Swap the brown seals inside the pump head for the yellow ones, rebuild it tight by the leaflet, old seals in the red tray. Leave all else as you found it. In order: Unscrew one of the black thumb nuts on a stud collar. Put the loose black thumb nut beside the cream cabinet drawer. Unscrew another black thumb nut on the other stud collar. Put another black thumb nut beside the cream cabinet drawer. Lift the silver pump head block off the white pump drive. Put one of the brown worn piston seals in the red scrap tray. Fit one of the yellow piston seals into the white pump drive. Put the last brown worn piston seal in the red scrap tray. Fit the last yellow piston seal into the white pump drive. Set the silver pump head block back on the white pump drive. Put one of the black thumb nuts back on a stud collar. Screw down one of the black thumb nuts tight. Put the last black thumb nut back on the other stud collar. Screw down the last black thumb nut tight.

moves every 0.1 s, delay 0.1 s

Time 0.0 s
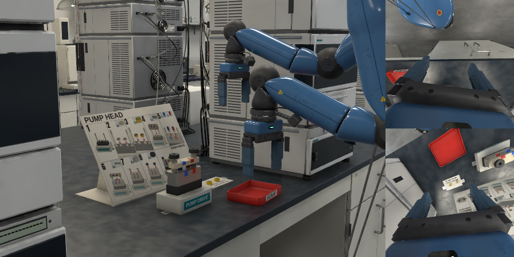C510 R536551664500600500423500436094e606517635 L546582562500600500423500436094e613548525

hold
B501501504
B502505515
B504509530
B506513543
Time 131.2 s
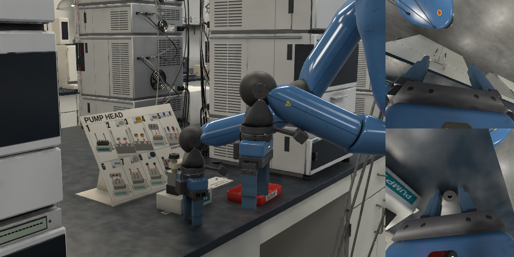C510 R501624584500600500544500410034e576538596 L534582503500600500464500407094e611548504

hold
hold
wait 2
R500489501500498500500
R500477503500493500500
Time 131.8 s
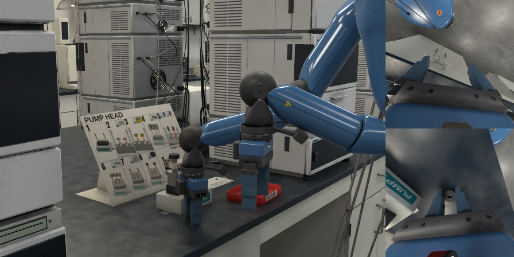C510 R502623584500600500545500411028e576538596 L534582503500600500464500407094e611548504

R501466510500481500500
R501458516500468500500
R501455520500460500500
R500456522501456500500
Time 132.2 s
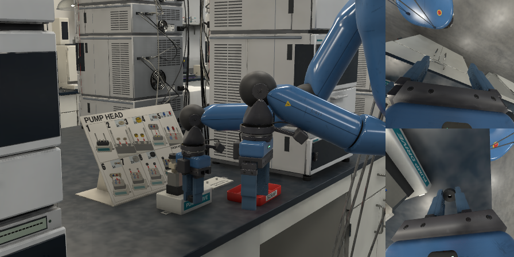C510 R502610588499600499568500426028e580541598 L534582503500600500464500407094e611548504

R500456522501454499500
R500457522500454499500
R500460525500455500500
R501465529501454500500
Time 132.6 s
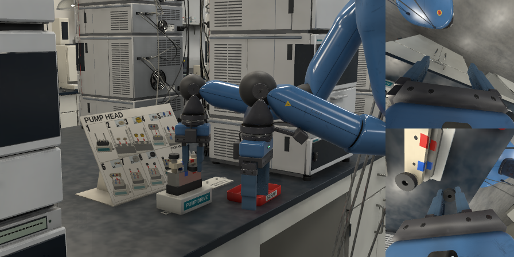C510 R502588599500600499600500494028e581541602 L534582503500600500464500407094e611548504

R501475535501454500500
R500486541500455500500
R500494545500455500500
R501498546501457500500
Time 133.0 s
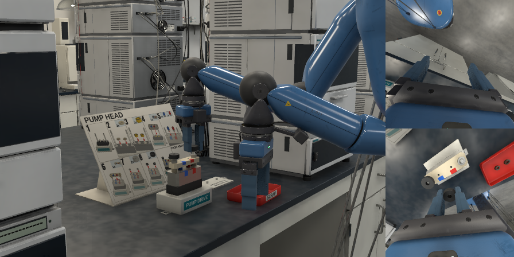C510 R502579615500600499581501559028e579540607 L534582503500600500464500407094e611548504

R501501539501464500500
R500503528500474500500
R500508515500485500500
R500512505
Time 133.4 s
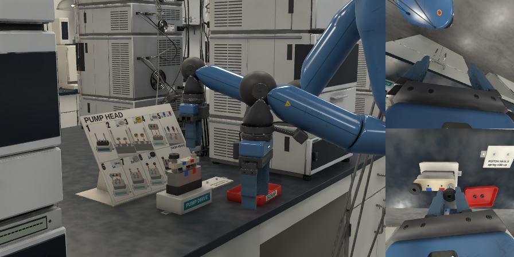C510 R502580630500600499544501590028e578539614 L534582504500600500464500407094e611548504

R500513500501499500500
R500510499
hold
R500503500
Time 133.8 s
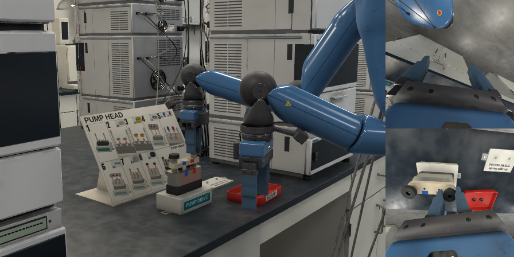C510 R502584630500600500542500591028e578539614 L534582503500600500464500407094e611548504

hold
hold
R500503500500523500500
R500503500500547500500
R500503500500555500500
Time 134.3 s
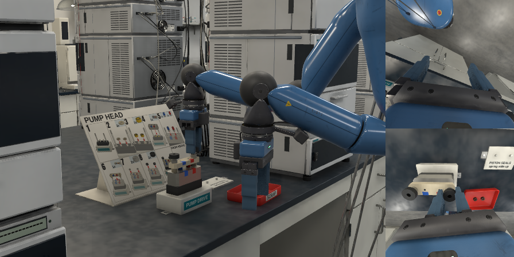C510 R502584630500600500554500584028e578539614 L534582503500600500464500407094e611548504

R500503500500555500500
R500503500500555500500
R500503500500556500500
R500503500500556500500
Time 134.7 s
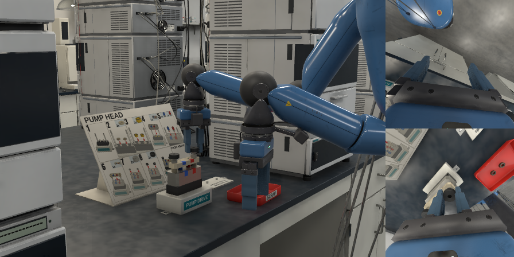C510 R502584630500600500598500518028e579540614 L534582503500600500464500407094e611548504

R500503500500556499500
R500503500500556499500
R500503500500555500500
R500503500500555500500
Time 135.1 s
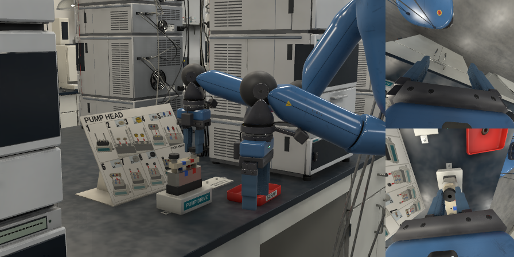C510 R502584630500600500585500447028e579540614 L535582503500600500464500407094e611548504

R500503500500556499500
R500503500499556500500
R500503500499556500500
R500503500499555499500
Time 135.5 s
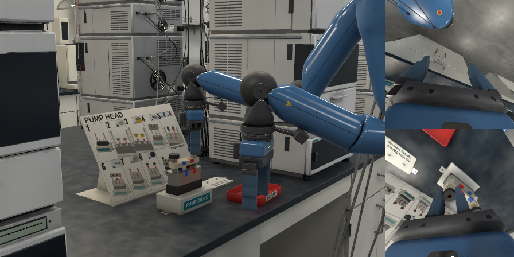C510 R502584630500600500507500400028e579540614 L534582503500600500464500407094e611548504

R500503500499555500500
R500503500500556500500
R500503500499556500500
R500503500499555500500
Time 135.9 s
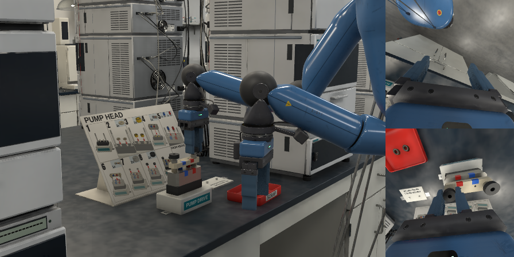C510 R502584630500600500431500428028e579540614 L534582503500600500464500407094e611548504

R500503500500555500500
R500503500500556500500
R500503500499556500500
R500503500499556500500
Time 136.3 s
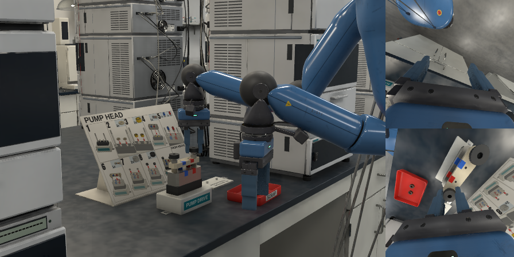C510 R502584630500600500400500503028e579540614 L534582503500600500464500407094e611548504

R500503500500555500500
R500503500500555500500
R500503500500556500500
R500503500500556500500
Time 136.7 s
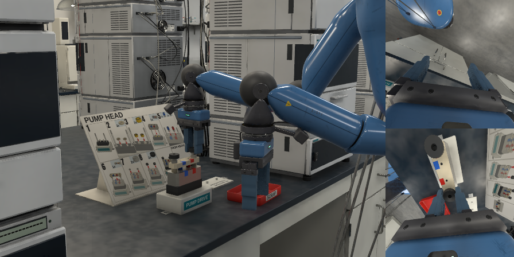C510 R502584630500600500435500576028e579540614 L534582503500600500464500407094e611548504

R500503500500552500500
R500503500500533500500
hold
hold
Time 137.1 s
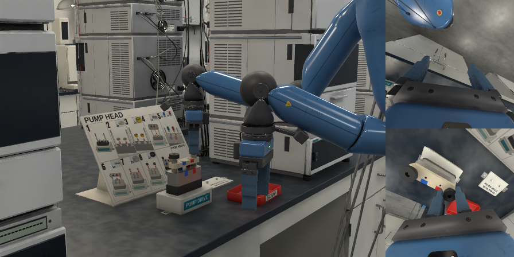C510 R502584630500600500498500600028e579540614 L534582503500600500464500407094e611548504

hold
R500500500
hold
hold
hold
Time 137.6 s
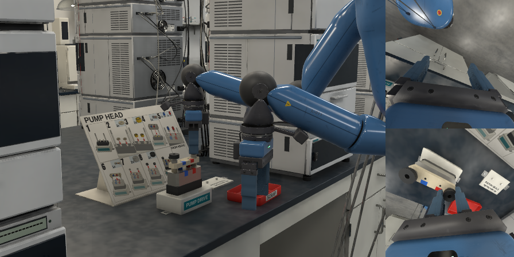C510 R502584630500600500499500600028e579540614 L534582503500600500464500407094e611548504

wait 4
R500501500500500500510
R500502500500496500508
R500503500500475500500
R500503500500453500500
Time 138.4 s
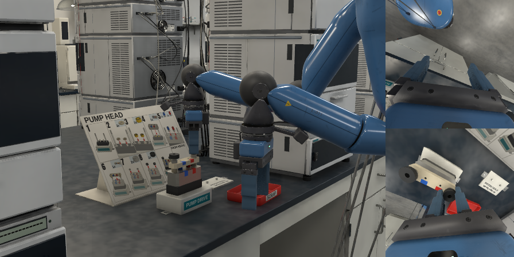C510 R502584630500600500492500600028e579540614 L534582503500600500464500407094e611548504

R500502500500443500500
R500500500500442500500
R501500500500442500500
R501500500500441500500
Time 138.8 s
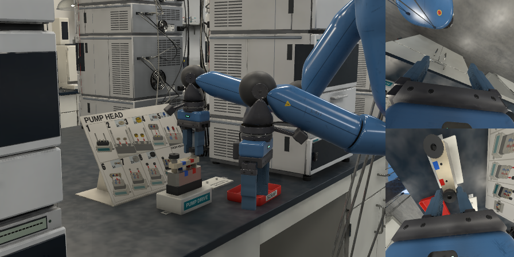C510 R502585630500600500427500568036e579540614 L534582504500600500464500407094e611548504

R500499500500441500500
R500499500500441500500
R500500500500441500500
R500500500500441500500
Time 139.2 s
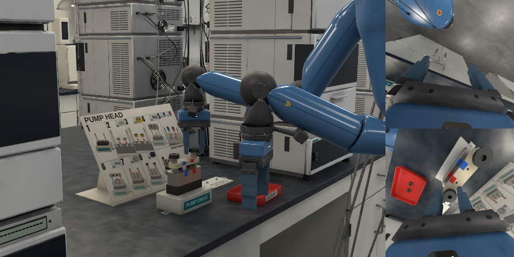C510 R502585630500600500401500485036e579540614 L534582503500600500464500407094e611548504

R500500500500442500500
R500500500500442500500
R500500500500441500500
R500499500500441500500
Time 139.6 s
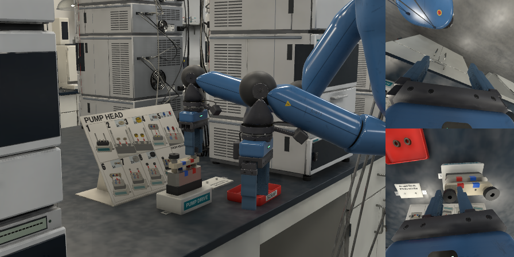C510 R502585630500600500459500409036e579540614 L534582503500600500464500407094e611548504

R500499500500441500500
R500500500500441500500
R500500500500442500500
R500500500500442500500
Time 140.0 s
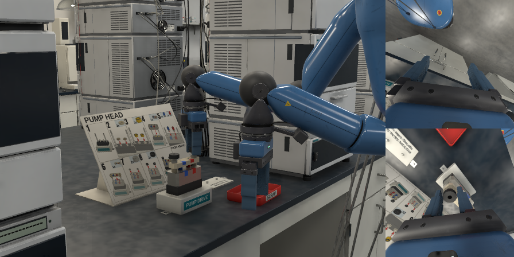C510 R502585630500600500546500411036e579540614 L534582503500600500464500407094e611548504

R501500500500441500500
R501500500500441500500
R500500500500442500500
R500499500500446500464
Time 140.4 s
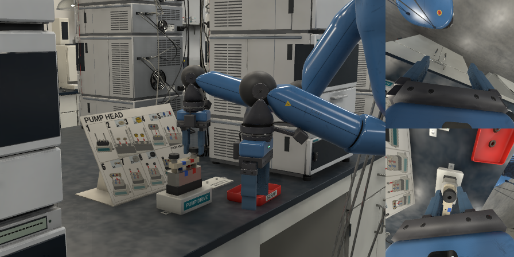C510 R502585630500600499598500481036e579540614 L534582503500600500464500407094e611548504

R500499500500466501500
R500500500500492501500
R500500500500523500500
R500500500500547500500
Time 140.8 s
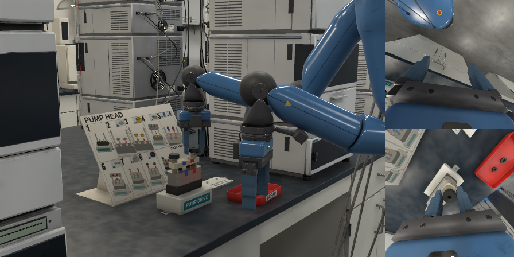C510 R502585630500600500599500515032e579540614 L534582503500600500464500407094e611548504

R500500500500557500500
R500500500500559499500
R500500500500559499500
R500500500500559500500
